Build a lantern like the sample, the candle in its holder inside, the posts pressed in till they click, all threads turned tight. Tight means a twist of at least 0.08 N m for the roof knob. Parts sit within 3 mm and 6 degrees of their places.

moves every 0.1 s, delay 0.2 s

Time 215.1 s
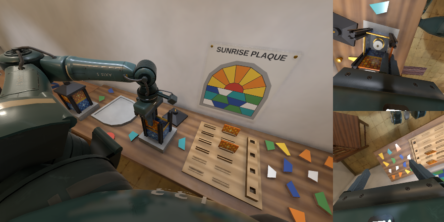C542 R615535249500600500422500562110e606489175 L487599336500600499451499413003e412537328 E539542

hold
hold
L500501500500500500512
hold
hold
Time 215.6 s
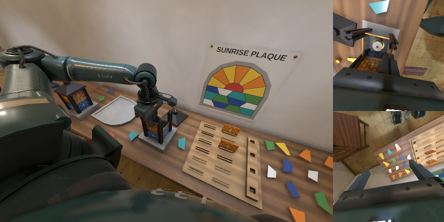C542 R615535249500600500422500562110e606489175 L487601336500600500451500413004e413536328 E539542

hold
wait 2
L500491500
L500481500
L502469499
L507464498500500500505
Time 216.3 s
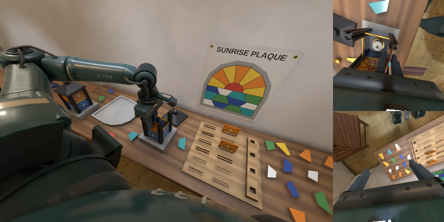C542 R615535249500600500422500562110e606489175 L487597336500600500451500413015e412535328 E539542

L524476497
L540493496499499500500
L549505494499498500500e549479525
L550510493
L549511493501499500500
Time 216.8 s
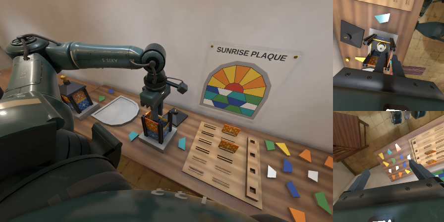C542 R615535249500600500422500562110e606489175 L499587334500600499452499412020e427528336 E539542

L550512493500499500500
L550512494
L550512494500499499500
L550511494501498499500e552499503
L550511494e552500499
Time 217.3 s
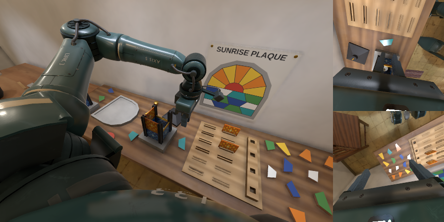C542 R615535249500600500422500562110e606489175 L525593331499600499453499412020e455524344 E539542

L550512494500499499500e551504496
L549512494500499499500
L550512494
L549513494500499499500
L542519495
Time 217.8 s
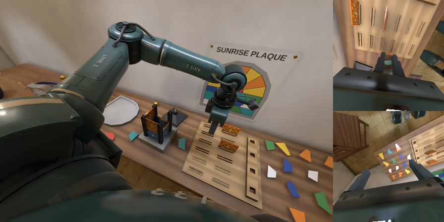C542 R615535249500600500422500562110e606489175 L552599328499600499456499410020e483527341 E539542

L532524497501499500500
L518524499501499500500
L507520500
L501513501
L499507501
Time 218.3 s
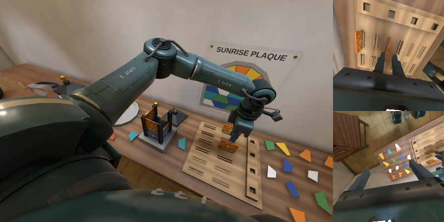C542 R615535249500600500422500562110e606489175 L568611326499600499457499410020e497534337 E539542

L500503501
hold
hold
hold
hold
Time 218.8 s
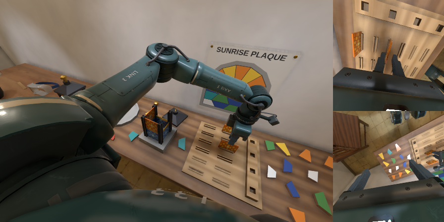C542 R615535249500600500422500562110e606489175 L569613326499600500457499410020e498536337 E539542

L499505500
L499511500
L499518500
L500521500
L500518500
L500513500
L500507500
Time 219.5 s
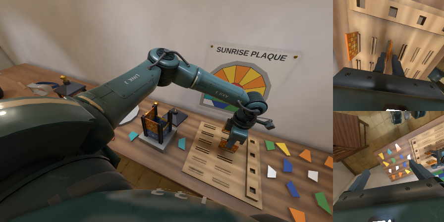C542 R615535249500600500422500562110e606489175 L568621326499600500457499410020e499540336 E539542

L500504500
hold
hold
L500500499500500500480
hold
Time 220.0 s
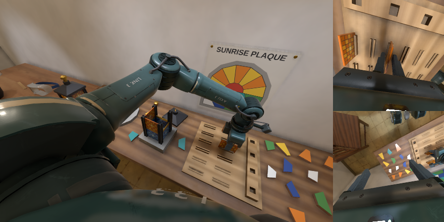C542 R615535249500600500422500562110e606489175 L568623326499600500457499410020e499541336 E539542

hold
hold
L500500500
hold
hold
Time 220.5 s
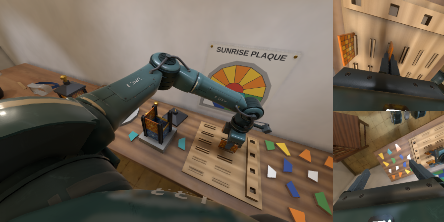C542 R615535249500600500422500562110e606489175 L568623326499600500457499410003e499541336 E539542

hold
L500491500
L499481500
L498468500
L495459502e489475504
L487455505500501500500e483472506
L478457509e473474509
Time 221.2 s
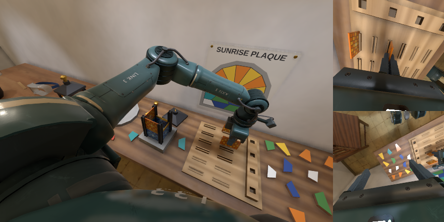C542 R615535249500600500422500562110e606489175 L567609326500600500457500410003e496534337 E539542

L468464512500501500500e465479511
L461472515499501501500e459483511
L457478517499501501500
L455482518500501501500
L454484518500501500500
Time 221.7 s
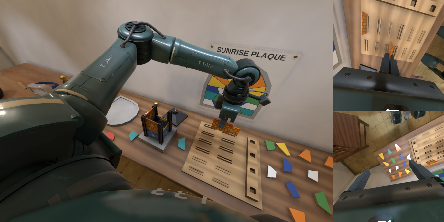C542 R615535249500600500422500562110e606489175 L550593333500600499455499411003e477524342 E539542

L454484518500501500500
L454485518500501501500
L454484518500501501500
L454484518500501501500
L455484518500502500500e455500490
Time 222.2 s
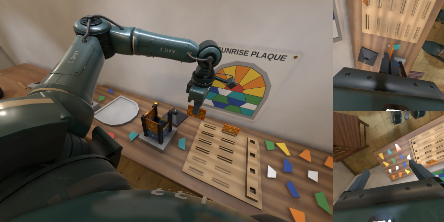C542 R615535249500600500422500562110e606489175 L523584343500600500453500411003e450522343 E539542

L455484518
L455485518
L458494516500501501500
L465503514
L480512508
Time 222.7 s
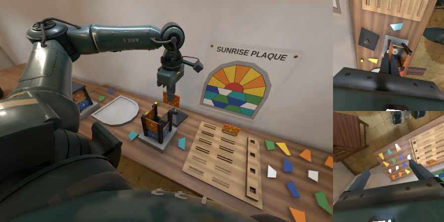C542 R615535249500600500422500562110e606489175 L500577352500600500451500413003e428525336 E539542

L493515503
L499513501
L500508501
L500504500
L500502500
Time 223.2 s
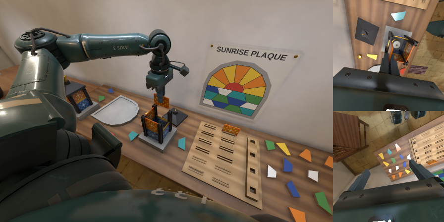C542 R615535249500600500422500562110e606489175 L496583353499600500451500413003e423529335 E539542

hold
L500501500
hold
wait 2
L501503500
L502507500
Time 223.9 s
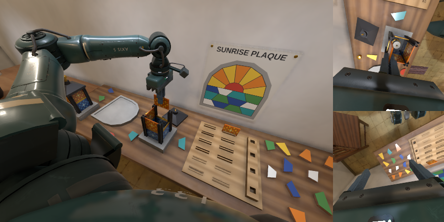C542 R615535249500600500422500562110e606489175 L496584353500600500451500413003e423529335 E539542

L501509500
L501508500
L500504500
L500501500
hold
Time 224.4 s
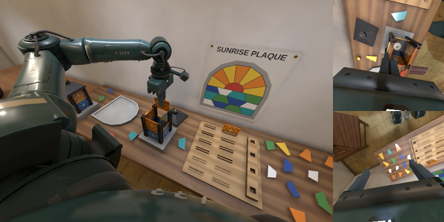C542 R615535249500600500422500562110e606489175 L497587353499600500451500413003e424530335 E539542

hold
L500506500
L500514500
L500521500e501503501
L500523500e501502501
L500520500
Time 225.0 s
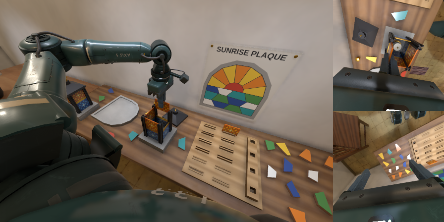C542 R615535249500600500422500562110e606489175 L497591353499600500451500413003e424531335 E539542

L500515500
L500511500
L500508500
hold
hold
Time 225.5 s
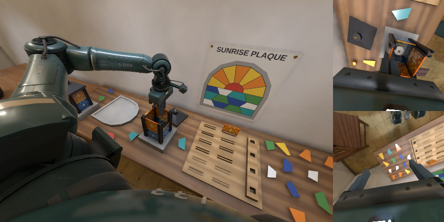C542 R615535249500600500422500562110e606489175 L496600353499600500451500413003e425532336 E539542

hold
L500501500499500500512
hold
hold
hold
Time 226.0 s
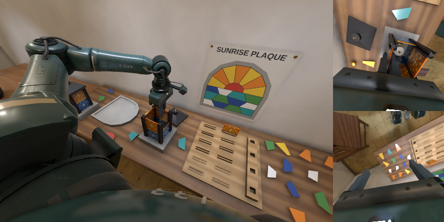C542 R615535249500600500422500562110e606489175 L496601353499600499451499413015e425532336 E539542

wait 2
L500490500
L501479500
L505467500
L512463499500500500505
L530479498500499500500
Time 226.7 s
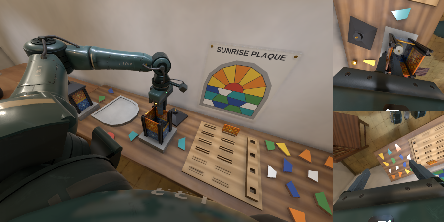C542 R615535249500600500422500562110e606489175 L497593353500600499451499413015e425531336 E539542

L546500496e544487516
L553513496500499501500e552490516
L554515497500499500500e554496513
L553516496500499500500e553499509
L553516496500499499500
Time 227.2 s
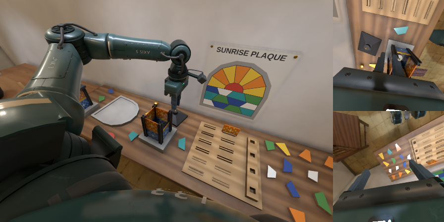C542 R615535249500600500422500562110e606489175 L520591352499600499453499412020e446525343 E539542

L554516497501498499500
L554516497
L554516496500499500500
L554516496500499500500
L554516497
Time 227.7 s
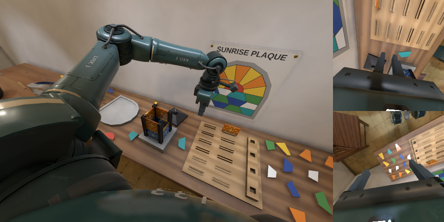C542 R615535249500600500422500562110e606489175 L548599350499600499455499411020e476529343 E539542

L553515497501499499500
L551515497
L547515497500499499500
L532516498500499499500
L515516500
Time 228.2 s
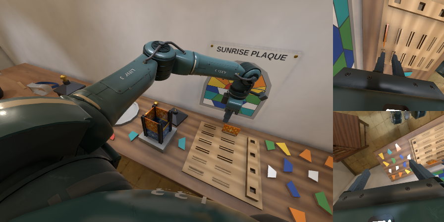C542 R615535249500600500422500562110e606489175 L575607349499600499456498410020e504538333 E539542

L504512502
L501507501
hold
L500501500
hold
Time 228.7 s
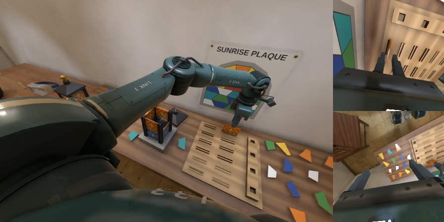C542 R615535249500600500422500562110e606489175 L579613348499600499457499410020e509542330 E539542

hold
hold
L499506500500499500500
L499512500
L499518501
L500521501
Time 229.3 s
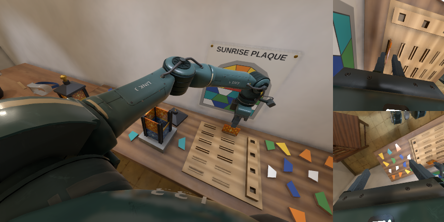C542 R615535249500600500422500562110e606489175 L579615349499600499458499409020e509543330 E539542

L500519500
L500513499
L500508499
L500504500
hold
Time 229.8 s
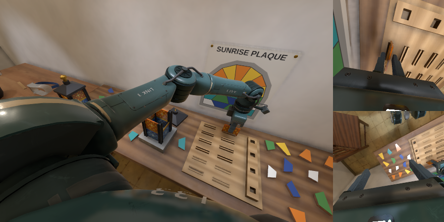C542 R615535249500600500422500562110e606489175 L579623348499600499457499409020e510548328 E539542

hold
L500500500500500500480
hold
hold
hold
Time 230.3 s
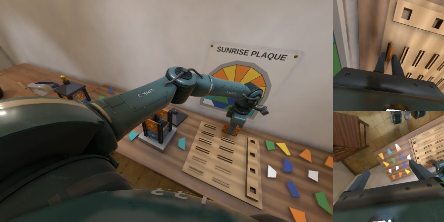C542 R615535249500600500422500562110e606489175 L579624349499600499457499410005e510548328 E539542

L500500500
hold
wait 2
L500491500
L499481500500499500500
L498469500500493500500
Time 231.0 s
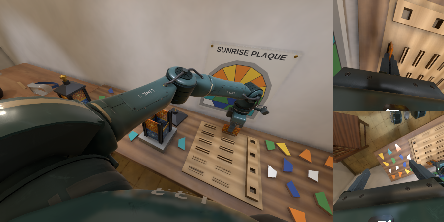C542 R615535249500600500422500562110e606489175 L579621349499600499458499409003e510547328 E539542

L496462499500487500500
L490458499500483500500
L483460498500482501500e479468512
L475464497500482501500e472469514
L468470496500482500500
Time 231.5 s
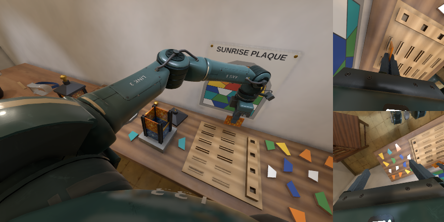C542 R615535249500600500422500562110e606489175 L575603348500600500479500402003e502534334 E539542

L463476496499482500500
L460480496499482501500
L459483496500482501500
L459484496500482501500
L458484496500481500500
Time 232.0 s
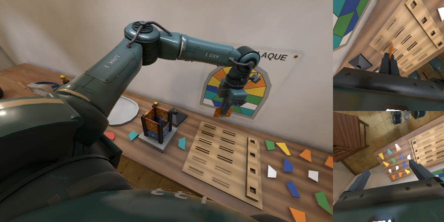C542 R615535249500600500422500562110e606489175 L553589346500600500516500401003e482523341 E539542

L458484496500481500500
L458484496499482501500
L458484496499482501500
L459484496500482501500
L458484496500482501500
